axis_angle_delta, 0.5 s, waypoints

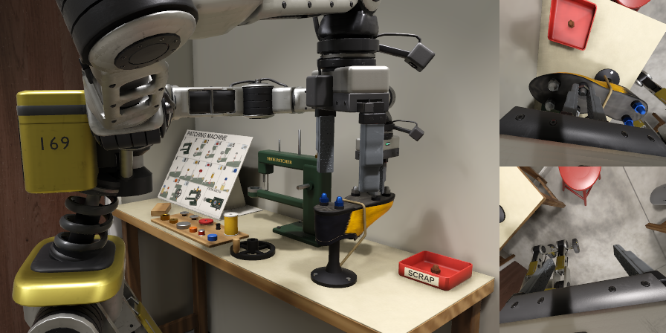R 302 -354 327, 0 0 -100, 0 -100 0, 110. L 583 77 195, 0 0 -100, -86 -50 0, 17. Base. Camera 69 -850 426, 22 96 -17, 97 -23 -1

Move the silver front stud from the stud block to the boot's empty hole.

right position: 0.0 0.0 0.0
left position: 0.0 0.0 -0.4; rotation: 0.00 0.01 -1.00 17.0; gripper: 0.0
base: 0.0 0.0 0.0
